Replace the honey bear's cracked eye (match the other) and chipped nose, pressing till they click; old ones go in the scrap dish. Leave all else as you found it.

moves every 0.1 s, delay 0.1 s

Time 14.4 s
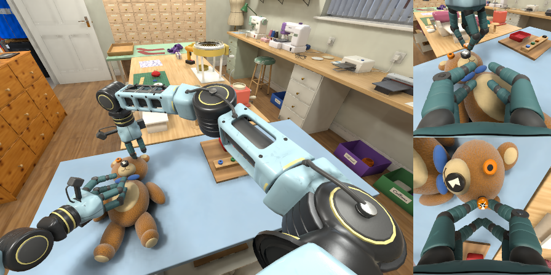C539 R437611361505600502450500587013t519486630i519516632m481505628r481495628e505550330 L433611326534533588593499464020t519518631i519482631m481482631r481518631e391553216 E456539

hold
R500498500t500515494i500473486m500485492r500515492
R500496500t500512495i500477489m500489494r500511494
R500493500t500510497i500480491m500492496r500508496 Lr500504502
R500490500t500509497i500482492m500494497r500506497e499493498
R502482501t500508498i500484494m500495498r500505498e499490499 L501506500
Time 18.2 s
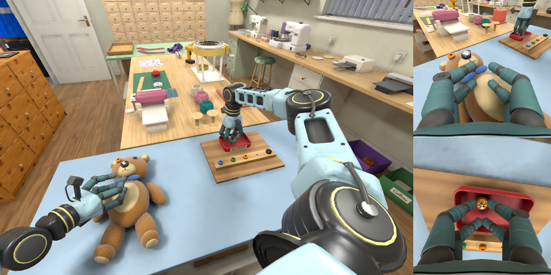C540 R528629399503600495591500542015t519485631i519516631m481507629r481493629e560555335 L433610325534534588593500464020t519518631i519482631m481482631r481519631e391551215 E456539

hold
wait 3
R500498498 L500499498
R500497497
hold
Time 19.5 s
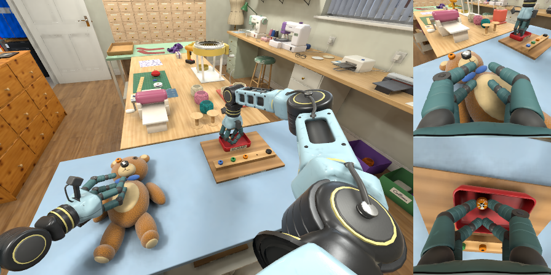C540 R528629399502600495591500542015t519485631i519516631m481507629r481493629e561555335 L433610325534534587593500464020t519518631i519482631m481482631r481519631e391551215 E456539

Rt500497500i500503500m500503500r500497500
Rt500495500i500504500m500505500r500495500
Rt500493499i500507499m500511501r500489501
Rt500496500i500504500m500511502r500489502
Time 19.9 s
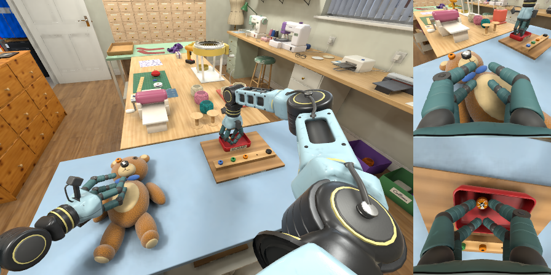C540 R528629399502600495591500542021t519482631i519519632m481509629r481491629e561555335 L433610325534534588593500464020t519518631i519482631m481482631r481519631e391551215 E456539

Rm500509502r500491502
hold
R500493498i500499500m500503501r500497501
R500485498
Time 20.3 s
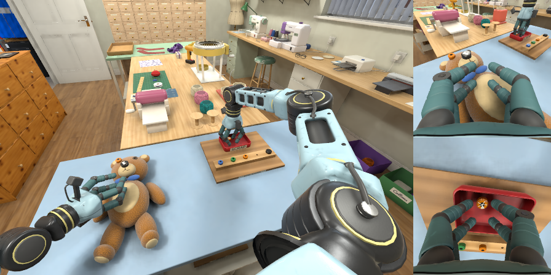C540 R528629399502600495591500542029t519477631i519523632m481520631r481480631e561555335 L433610325534534588593500464020t519518631i519482631m481482631r481519631e391551215 E456539

R503472492500498500500
R507463485500495500500m500501500r500499500
R515466471500490500500
R522476458500485500500
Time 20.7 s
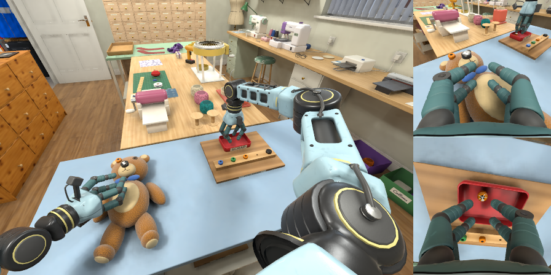C540 R528622397503600495590500544028t519478631i519522632m481521631r481479631e565553333 L433610325534534587593500464020t519518631i519482631m481482631r481519631e391551215 E456539

R527488449500482500500
R527494448499482500500
R525499452499484500500
R521501458499486500500
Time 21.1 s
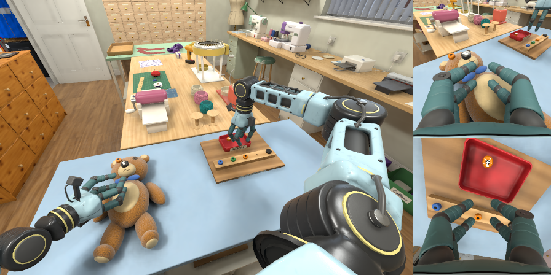C540 R536616383503600497580499560028t519478631i519522632m481522631r481478631e581556324 L433610325534534587593500464020t519518631i519482631m481482631r481519631e391551215 E456539

R517506467499490500500e521515477
R512510475499493500500
R507513484
R503512492
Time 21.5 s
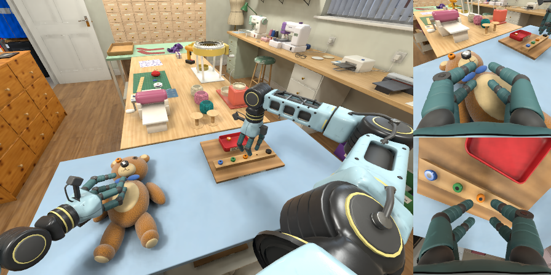C540 R542618372503600497571499570028t519478631i519522632m481522631r481478631e590561315 L433610325534534588593500464020t519518631i519482631m481482631r481519631e391551215 E456539

R501508496
hold
hold
hold
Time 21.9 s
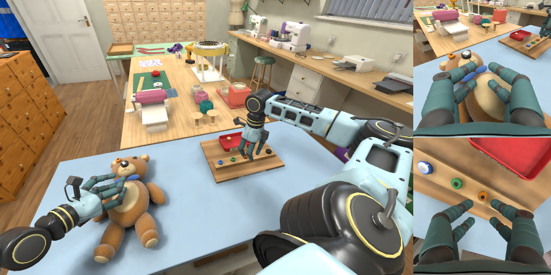C540 R543621370504600497570500571028t519478631i519522632m481522631r481478631e591562314 L433610325534534587593500464020t519518631i519482631m481482631r481519631e391551215 E456539

hold
R500500499
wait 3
R500504499
R500510500
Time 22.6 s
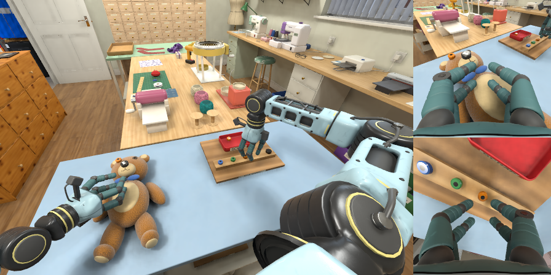C540 R543621370503600497571500571028t519478631i519522632m481522631r481478631e591562314 L433610325534534588593500464020t519518631i519482631m481482631r481519631e391551215 E456539

R500514500
R500515500
R499512500500500500500
R500509499
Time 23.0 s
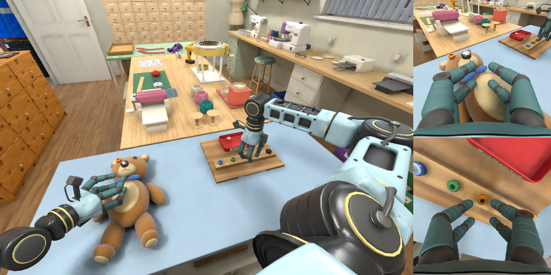C540 R543625370504600496571500571028t519478631i519522632m481522631r481478631e591562314 L433610325534534588593500464020t519518631i519482631m481482631r481519631e391551215 E456539

hold
hold
hold
hold
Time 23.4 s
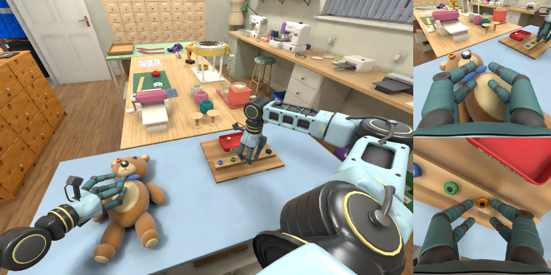C540 R543627370504600497571500571028t519478631i519522631m481522631r481478631e591561315 L433610325534534588593500464020t519518631i519482631m481482631r481519631e391551215 E456539

hold
Rt500501499i500500499
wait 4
Rt500504501i500497501m500495500r500505500
hold
Ri500496501m500495500r500505500
Rt500505500i500495500m500495500r500505500
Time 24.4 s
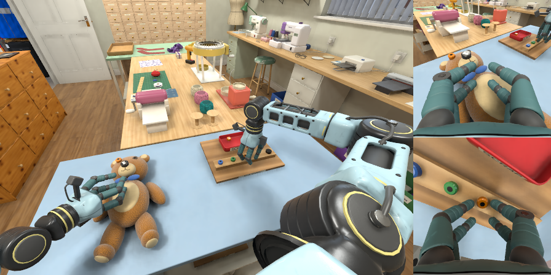C540 R543627370503600496570500571023t519481631i519520631m481518631r481482631e591561315 L433610325534534588593500464020t519518631i519482631m481482631r481519631e391551215 E456539

Rt500506500i500494500m500495500r500505500
R500501499t500506500m500495500r500505500
Rt500504500i500497500m500495500r500505500 L500500499
Rt500504498i500494498m500496498r500504498
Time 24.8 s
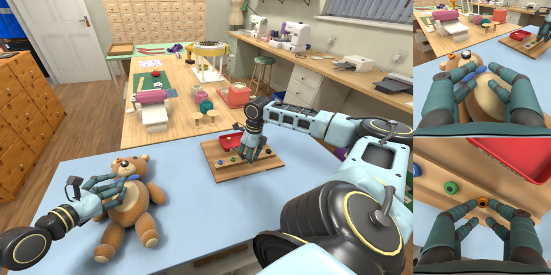C540 R543627370503600497570500571017t519485632i519518632m481513631r481487631e591561315 L433610325534534588593500464020t519518631i519482631m481482631r481519631e391551216 E456539

Rt500504498i500492497m500495498r500505498
Rt500506498i500490497m500494498r500506498
hold
hold
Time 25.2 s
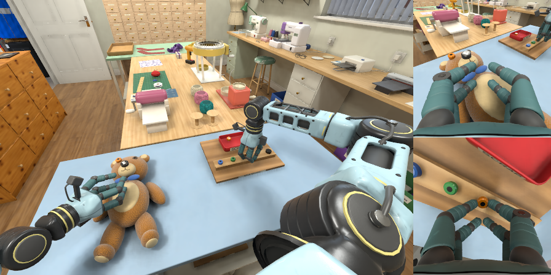C540 R543628370503600497571500571015t519485631i519517631m481508630r481492630e591561315 L433610325534534588593500464020t519518631i519482631m481482631r481519631e391551215 E456539

hold
R500499499
R500497499
R500493499
R500487499
R500477498
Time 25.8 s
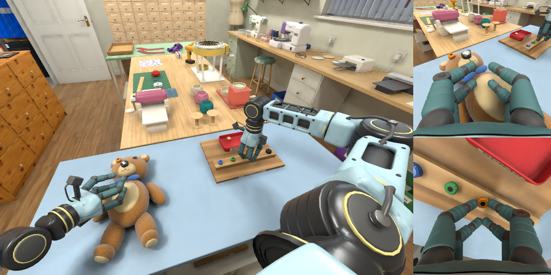C540 R543626370503600496570500571015t519486631i519517632m481507630r481493630e591561315 L433610325534535587593500464020t519518631i519482631m481482631r481519631e391551215 E456539

R498468498500499500500
R489458498500494500500
R478453497500488500500
R464459496500481500500
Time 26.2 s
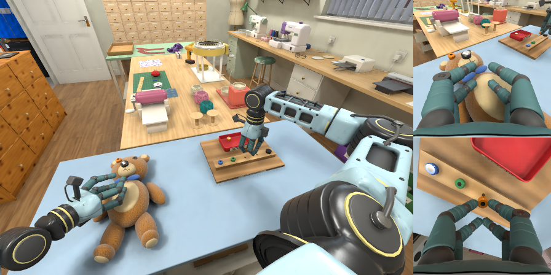C540 R541616370503600497568500573015t519486631i519517632m481507630r481493630e591561314 L433610325534534588593500464020t519518631i519482631m481482631r481519631e391551215 E456539

R455470495500478500500
R448482494500476500500
R445488494500476500500
R444492494500475501500
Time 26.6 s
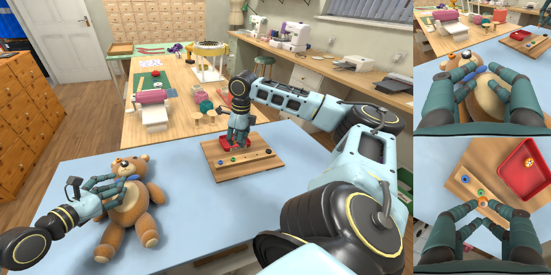C540 R526606369504600498548500588015t519486631i519517632m481507630r481493630e585557321 L433610325534534588593500464020t519518631i519482631m481482631r481519631e391551215 E456539

R444492494500475501500e464480523
R444493494500475501500e462480522
R444492495501476501500
R443492495500476501500
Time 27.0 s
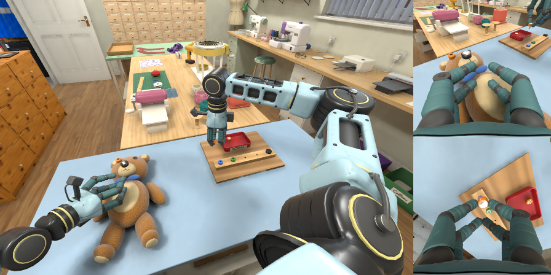C540 R505603367505600499517500599015t519486631i519517632m481507630r481493630e570549331 L433610325534534588593500464020t519518631i519482631m481482631r481519631e391551215 E456539

R443492494500476501500
R442493494500475500500
R442493494501475500500
R442493494501475500500
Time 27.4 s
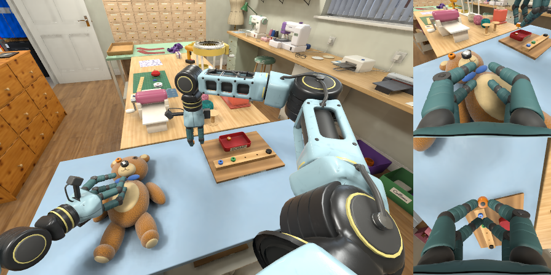C540 R488601366505600500492500600015t519486631i519517632m481507630r481493630e558546335 L433610325534534588593500464020t519518631i519482631m481482631r481519631e391551215 E456539

R442492494500476501500
R440493494500476501500
R440493494500477501500e441494498
R440496493501481500500e440495493
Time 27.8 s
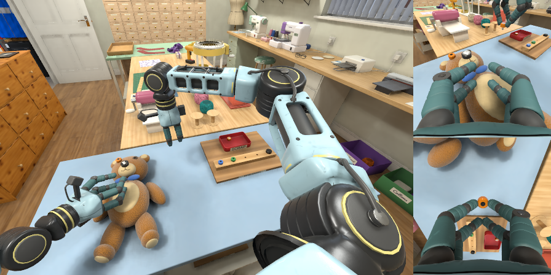C540 R466599364505600501461501592015t519486631i519517632m481507630r481493630e535543337 L433610325534534588593500464020t519518631i519482631m481482631r481519631e391551215 E456539

R443499493501487500500
R449504493501493501500
R456507493501497501500
R466510494501499501500
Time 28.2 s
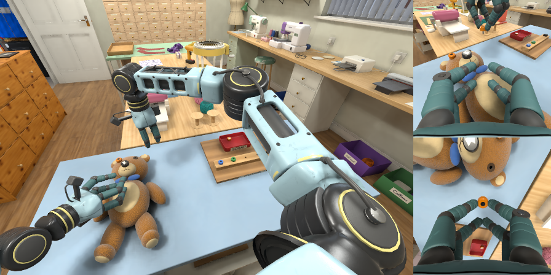C540 R450599363505600502451501587015t519486631i519517632m481507630r481493630e521542335 L433610325534534588593500464020t519518631i519482631m481482631r481519631e392551215 E456539

R474512496
R482510497
R487508498
R493504498
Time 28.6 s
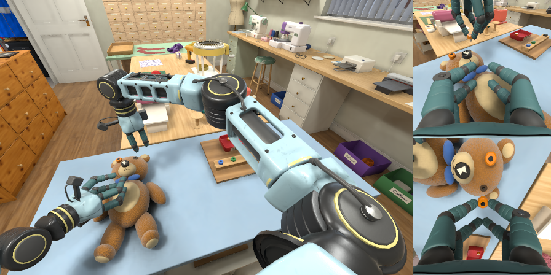C540 R441603361505600502450501587015t519486631i519517632m481507630r481493630e510545331 L433610325534534588593500464020t519518631i519482631m481482631r481519631e392551215 E456539

hold
hold
hold
hold
hold
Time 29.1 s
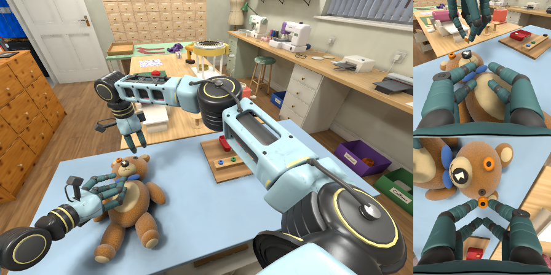C540 R439604361505600503450500587015t519486631i519517632m481507630r481493630e508546330 L433610325534534588593500464020t519518631i519482631m481482631r481519631e392551215 E456539

hold
hold
hold
R502500499
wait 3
R501499499
hold
hold
R499505497
R497511495
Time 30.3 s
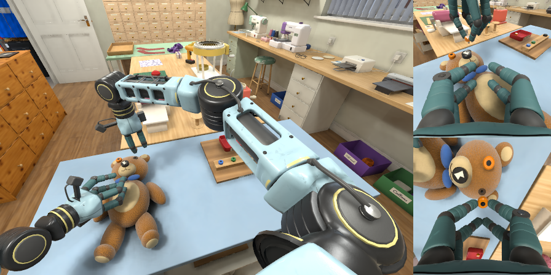C540 R439604361505600503450500587015t519486631i519517632m481507630r481493630e508546331 L433610325534534588593500464020t519518631i519482631m481482631r481519631e392551215 E456539

R497514495
R498513497
R500510498
R501507498
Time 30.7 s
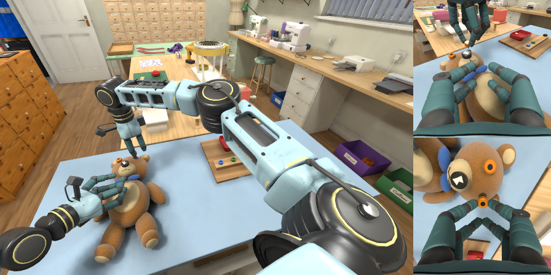C540 R438608360505600503450500587015t519486631i519517632m481507630r481493630e507548330 L433610325534534588593500464020t519518631i519482631m481482631r481519631e392551215 E456539

R501504498
R501502499
R500501499
hold
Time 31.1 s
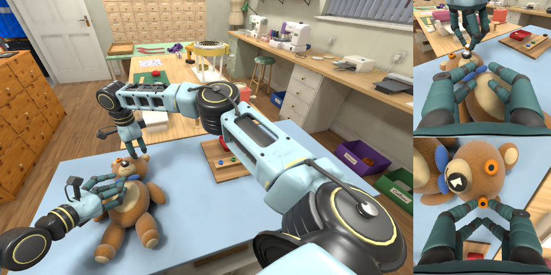C540 R438610360505600503450500587015t519486631i519517632m481507630r481493630e507549330 L433610325534534588593500464020t519518631i519482631m481482631r481519631e392551215 E456539

hold
hold
R501501499t500507498i500488496m500496498r500504498 L501501499
R501503499t500508497i500485495m500494497r500506497 L501502499
R501505499 L501503499
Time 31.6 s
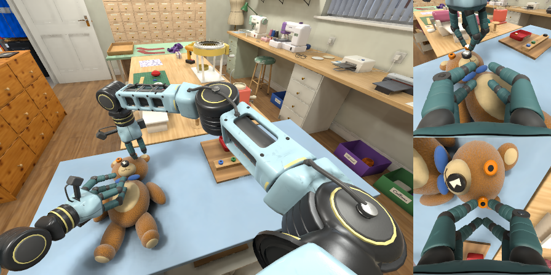C540 R438611360505600503450500587015t519486631i519517632m481507630r481493630e507549330 L433610325534534588593500464020t519518631i519482631m481482631r481519631e392551215 E456539

R501507499m500494497r500506497
R502507499
R502508499i500486494
R502508499
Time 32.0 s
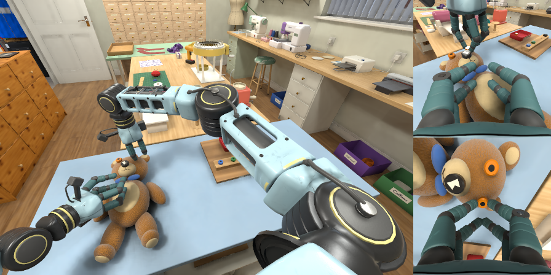C540 R438613360505600503450500587014t519486631i519516632m481506629r481494629e507550331 L433610325534534588593500464020t519518631i519482631m481482631r481518631e391552215 E456539

R502509500 Lr500499499
R502510500
R502509500
R502509500
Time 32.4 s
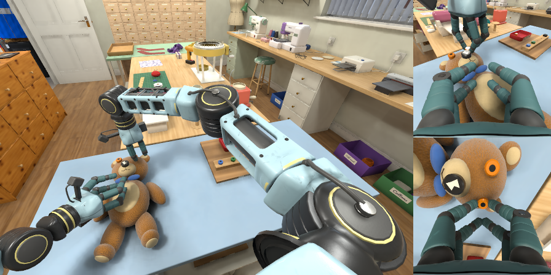C540 R438614361504600503450500587014t519486631i519517631m481506629r481494629e507551331 L433611326534534588593500464020t519518631i519482631m481482631r481518631e391552216 E456539

L500502499
hold
hold
R501503500 Lr500500501
R501500500
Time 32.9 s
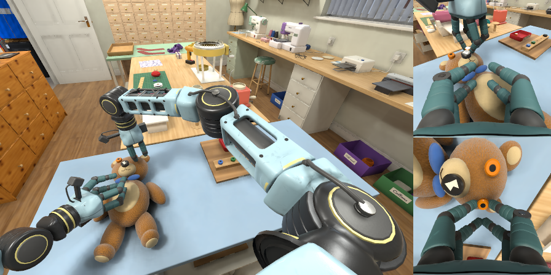C540 R438614361503600502450500587014t519486631i519517630m481506629r481494629e507551331 L433611326534534588593500464020t519518631i519482631m481482631r481518631e391552216 E456539

R501497499
R501496499
R501496499e497495498
hold
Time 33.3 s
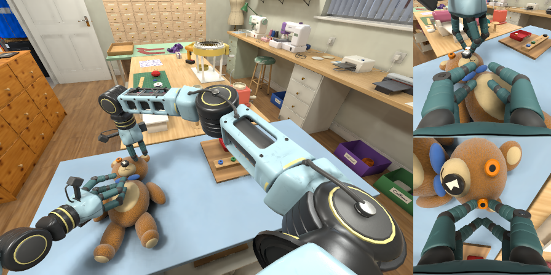C540 R438613360504600502450500587014t519486631i519517631m481506629r481494629e507551331 L433610325534534588593500464020t519518631i519482631m481482631r481518631e391552215 E456539

hold
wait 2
Rt500505499i500493498m500497499r500503499
Rt500499500i500499500m500499500r500499500
Rt500498500i500502500m500502500r500498500 Lr500500499
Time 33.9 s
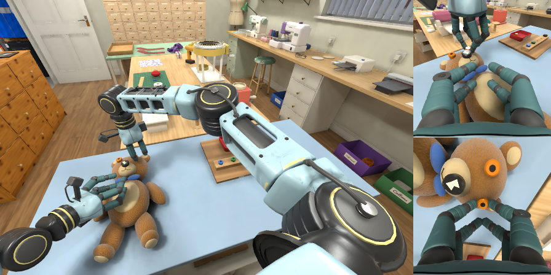C540 R438613360505600503450500587015t519486631i519517631m481506629r481494629e507550330 L433610325534534588593500464020t519518631i519482631m481482631r481518631e391552215 E456539

Rt500496500i500504500m500504500r500496500
Rt500490499i500510499m500514500r500487500
Rt500492499m500514501r500486501
Ri500503500m500512502r500488502
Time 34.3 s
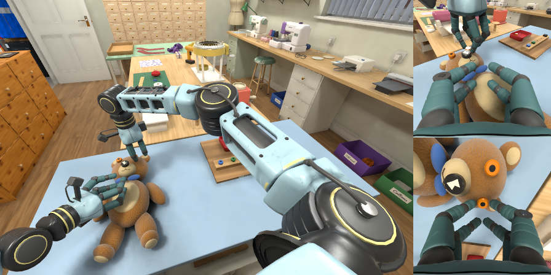C540 R438613360505600503450500587025t519481632i519522631m481511629r481489629e507550330 L433611325534534588593500464020t519518631i519482631m481482631r481518631e391552215 E456539

Rt500499500i500499500m500507501r500493501
R501495499
R501486499500501500500r500498500 L501500499r500501501
R501479498500506500500m500501500 L501499499
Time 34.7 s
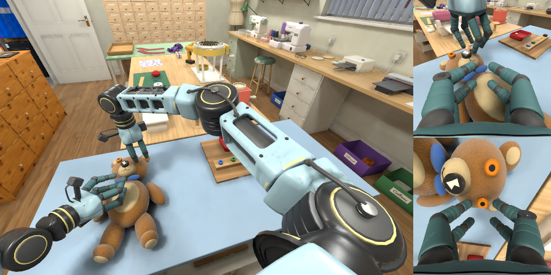C540 R438613360505600503450500587033t519476631i519525631m481523631r481477631e507550331 L433611325534534588593500464020t519518631i519482631m481482631r481518630e391552215 E456539

R501477497500513500500m500501500
R501479494500519500500
R501481491500522500500
R500483488500524500500
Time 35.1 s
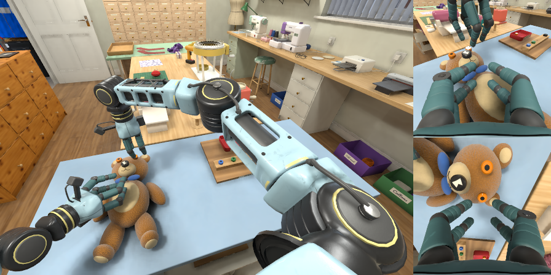C540 R438606360505600502461500592032t519476631i519525631m481524631r481476631e507547330 L433610325534534588593500464020t519518631i519482631m481482631r481518631e392551215 E456539

R499487484500525500500
R498491481500525500500
R496495479500524500500e498493497
R496498480500522500500
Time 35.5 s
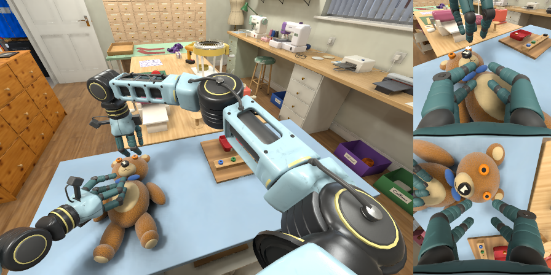C540 R438601354505600500492500600032t519476631i519525631m481524631r481476631e508544330 L433610325534534588593500464020t519518631i519482631m481482631r481518631e392551215 E456539

R496500481500520500500 Lr500500501
R497501483500517500500
R497501485500514500500
R498502488500510500500 Lr500499500
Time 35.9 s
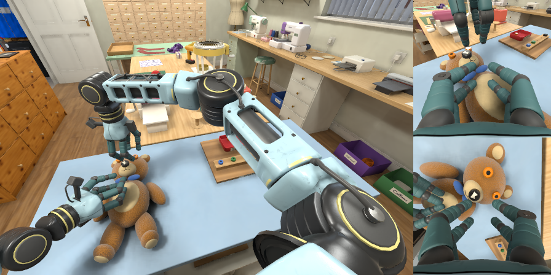C540 R436601348505600500515500599032t519476631i519525631m481524631r481476631e508542330 L433610325534534588593500464020t519518631i519482631m481482631r481518632e392551215 E456539

R498503490500507500500 Lr500500499
R499503492
hold
R500501497
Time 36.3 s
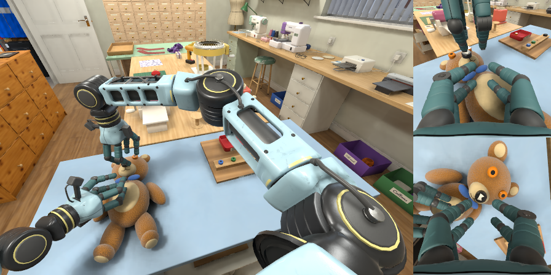C540 R435602346505600499522500597032t519476631i519525631m481524631r481476631e507542330 L433610325534534588593500464020t519518631i519482631m481482631r481518631e392551215 E456539

hold
hold
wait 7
R501505499 L502500499
R501512499 L502501499
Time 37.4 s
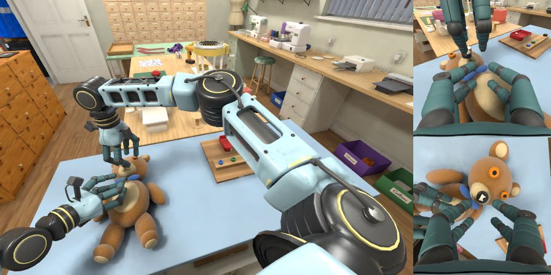C540 R435602345505600499522500597032t519476631i519525631m481524631r481476631e507543330 L433610325534534588593500464020t519518631i519482631m481482631r481518631e392551215 E456539

R502516499
R502517499
R501514499 Lr500500501
R501511500 L501501500
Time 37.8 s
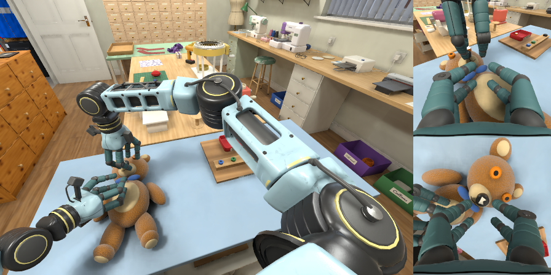C540 R435607345505600499522500597032t519476631i519525631m481524631r481476631e507545330 L433610325534534588593500464020t519518631i519482631m481482631r481518631e392551216 E456539

hold
Lr500501501
hold
hold
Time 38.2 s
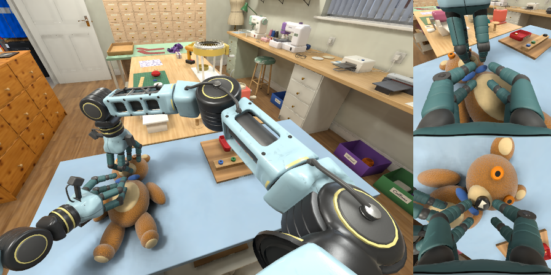C540 R435610345505600499522500597032t519476631i519525631m481524631r481476631e507546330 L433610325534534588593500464020t519518631i519482631m481482631r481517631e392552216 E456539

Lr500501500
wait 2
R500500499t500512500i500488500m500489500r500511500 Lr500502500
L501502499
Rt500501500i500497500m500497500r500503500
Rt500502498i500493497m500496498r500504498
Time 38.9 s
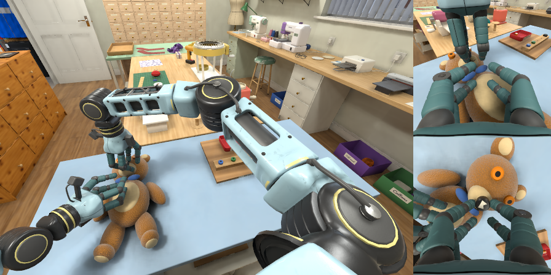C540 R435610345505600499522500597021t519483632i519520632m481516631r481484631e507546330 L433610325534534588593500464020t519518631i519482631m481482631r481518631e392552216 E456539

Rt500505497i500488495m500493496r500507496
Rt500507497i500487495m500491496r500509496
R500499499t500509497i500487495m500491497r500509497 Lr500502501
L501502499
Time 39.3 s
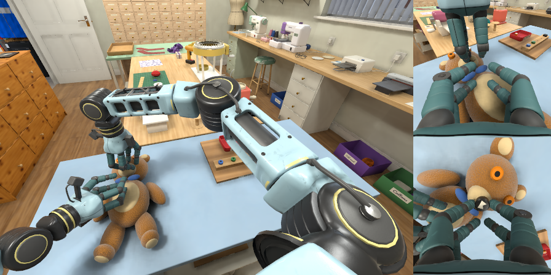C540 R435610345505600499522500597020t519482630i519518631m481510628r481490628e507546330 L433610325534534588593500464020t519518631i519482631m481482631r481518631e392552216 E456539

hold
Rm500499500r500501500
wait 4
Lr500502501
R501498500
R501497500
R501495500
Lr500502501
hold
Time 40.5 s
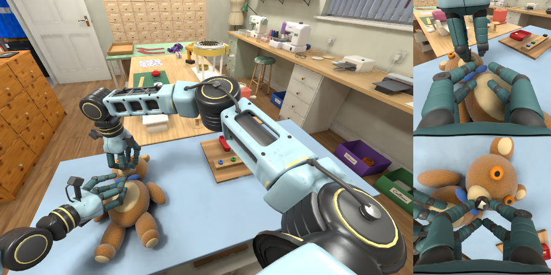C540 R435610345506600499522500597020t519482630i519518631m481507627r481493627e507546330 L433610325534534588593500464020t519518631i519482631m481482631r481518631e392552215 E456539

hold
Rt500510497i500483494m500495498r500505498 L501503498
Rt500516493i500475488m500487493r500513493 L501504498r500502501
Rt500519491i500471485m500483490r500517490 L501506499
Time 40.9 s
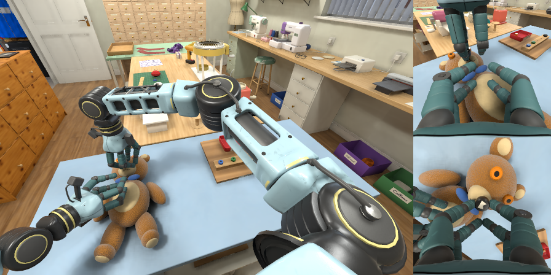C540 R435609345505600499522500597019t519483630i519518631m481507627r481493627e507546330 L433610325534534588593500464020t519518631i519482631m481482631r481518631e392552216 E456539

R500500499t500520491i500469484m500483490r500517490 L501507499
Rt500519492 L501508499
L501509499r500503501
R500499500
